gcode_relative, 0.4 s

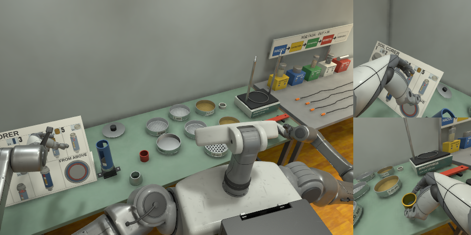R 532 -418 791, 26 69 -67, 93 -36 0, 26, tips 13 20 135, 16 76 136, 7 47 80, -11 44 71. L 467 510 1033, 57 -48 -67, -64 -77 0, 62, tips 12 -12 134, 25 -90 136, 7 -90 135, -11 -43 71. Base. Camera -304 260 1711, 75 -20 -63, -26 -97 1

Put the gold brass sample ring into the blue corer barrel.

T1 G91 G1 X0.9 Y1.1 Z12.4 A0.0 B0.0 C0.0 S10.2
T1 M100 (thumb) 0.5 11.5 -2.7
T1 M100 (index) 2.9 -12.0 -4.7
T1 M100 (middle) 0.8 0.0 -2.5
T1 M100 (ring) 0.0 0.0 -3.1
T2 G91 G1 X0.0 Y0.0 Z0.0 A0.0 B0.0 C0.0 S62.1
